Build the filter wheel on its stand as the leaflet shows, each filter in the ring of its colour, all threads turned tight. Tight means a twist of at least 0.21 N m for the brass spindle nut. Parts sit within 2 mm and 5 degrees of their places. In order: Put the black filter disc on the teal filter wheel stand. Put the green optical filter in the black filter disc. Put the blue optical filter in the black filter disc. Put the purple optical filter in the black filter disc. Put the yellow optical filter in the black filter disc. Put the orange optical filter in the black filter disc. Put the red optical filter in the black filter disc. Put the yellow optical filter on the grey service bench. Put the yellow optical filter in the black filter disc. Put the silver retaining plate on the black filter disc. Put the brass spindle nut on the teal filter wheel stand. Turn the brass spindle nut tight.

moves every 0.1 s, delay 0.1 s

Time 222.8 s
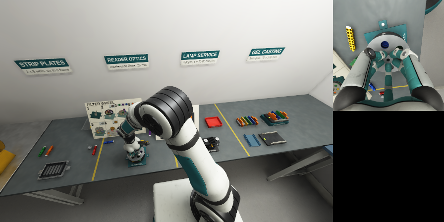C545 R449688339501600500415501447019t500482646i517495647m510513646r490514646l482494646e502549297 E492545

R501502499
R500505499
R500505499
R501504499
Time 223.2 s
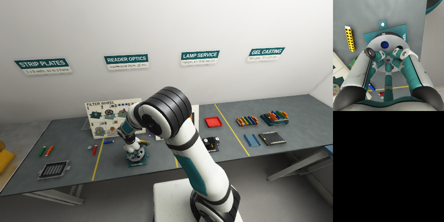C545 R449689339501600500415501447019t500482646i517495647m510513646r490514646l482494646e502550298 E492545

hold
hold
R501499499
R502497499
Ri480502489m489489492r512487490l518501490
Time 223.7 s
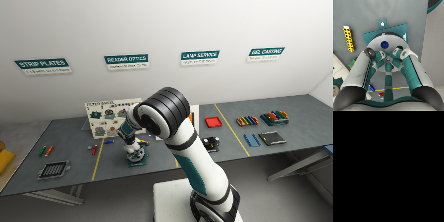C545 R449690339501600500415501447019t500482646i517494647m510513646r490514646l482494646e501550298 E492545

hold
R501499499
R501500499
R501501499
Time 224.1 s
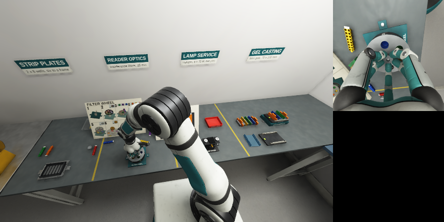C545 R449690339501600500415501447019t500482646i517494647m510513646r490514646l482494646e502550298 E492545

R501501499
hold
hold
R501499499
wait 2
R501502499
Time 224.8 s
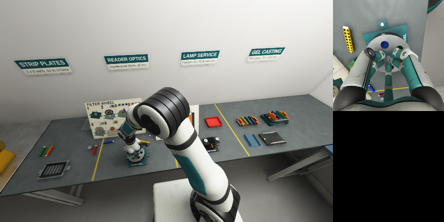C545 R449691339501600500415501447019t500482646i517494647m510513646r490514646l482494646e501550298 E492545

R501504499
R501504500
R501503500
hold
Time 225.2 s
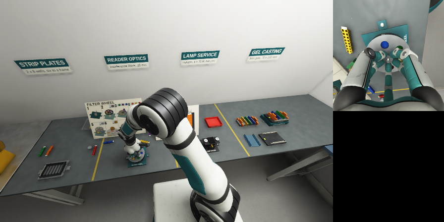C545 R449692339501600500416501447019t500482646i517494647m510513646r490514646l482494646e500551299 E492545

R501500499
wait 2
R501500499500500501500t500507497i489501495m495495497r506493496l510500496
Rt500500499i499500500m500499500r500499500l501500500
Rt500499500i501500500m500501500r500501500l499500500
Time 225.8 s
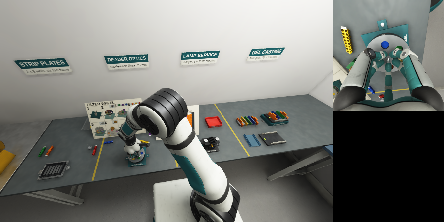C545 R449692339500600500416500447021t500481647i518494647m511514647r489515647l481494647e500551299 E492545

hold
Rt500500499i501500499m500501499r500501499l499500499
Rt500499500i501499500
Rt500495500i505498500m503504500r497504500l496498500
Rt500493500i507497500m504506500r496506500l494498500
Rt500493500i507497500m503505500r497505500l496498500
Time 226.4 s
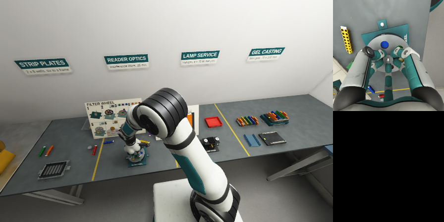C545 R449693339500600500415500447027t500478646i520493646m512517646r487517646l479493646e500551299 E492545

Rt500495501i506498501l497499501
R502498499t500497501r500501501
R502496499t500499500i500501500m500499500r500499500l501500500
R501491499t500510496i486505494m492489494r508489494l513504494
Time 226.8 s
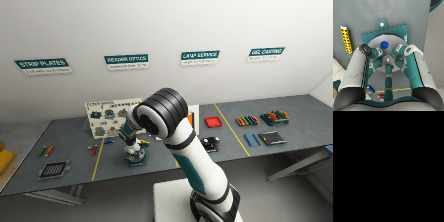C545 R449692339500600500416500447036t500472647i526491647m514520646r485521646l475492647e500551299 E492545

R501485499t500519491i474509486m485479486r515479486l524508486
R501481499t500498501i501499501m502502501r498502501l498499501
R501480499t500493504i510497505
R501484500
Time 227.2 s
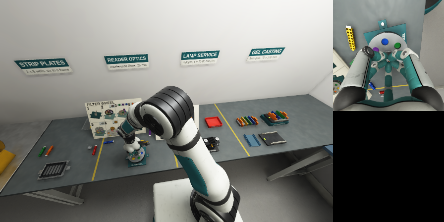C545 R449685339500600500415500447024t500478645i518494644m511515644r489515644l482494644e504548296 E492545

hold
Rr499502501
Rl499500501
R501499499
R506496503t500496500i504499500m502504500r498503500l496499500
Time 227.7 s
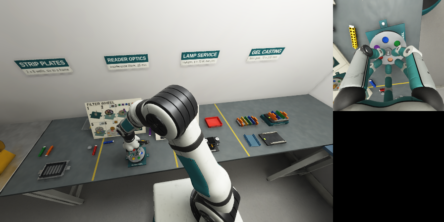C545 R449683339500600500415500447034t500475647i524493646m515520646r485520646l477492646e505547295 E492545

R514492511m502504501
R522487520i503499500
R527481528
R529476533
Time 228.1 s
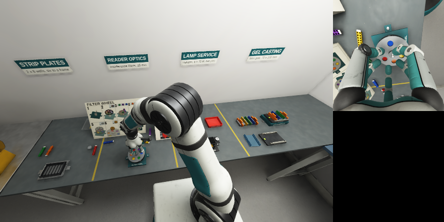C545 R454681344500600500415500447040t500471647i527492646m516523647r484522646l473491646e508546296 E492545

R529473536500501500500
R528471537
R526469538
R526469538501501499500
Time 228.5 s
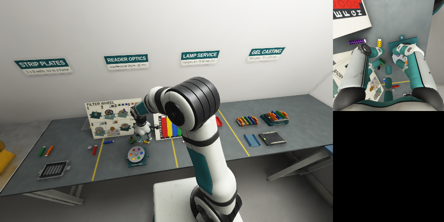C545 R466670359500600499415499447041t500471647i527491646m516523647r483523646l473491646e517543298 E492545

R526469537
R525469537
R525469538
R526471538
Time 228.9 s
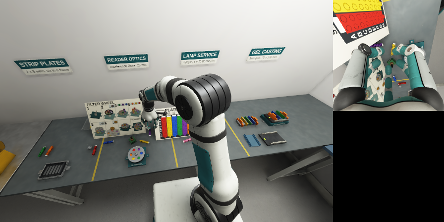C545 R477656376500600500415500448041t500471647i527491646m516523647r483523646l473491646e522542300 E492545

R526473539500501500500
R526475541
R527479542
R528484543
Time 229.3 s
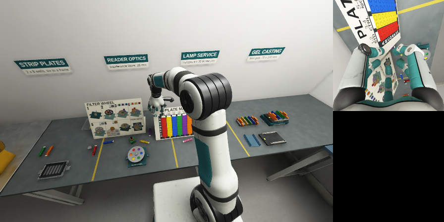C545 R487644394500600499414500449041t500471647i527491646m516523647r483523646l473491646e525545307 E492545

R529490544501501500500
R529498545
R529505545
R527514543
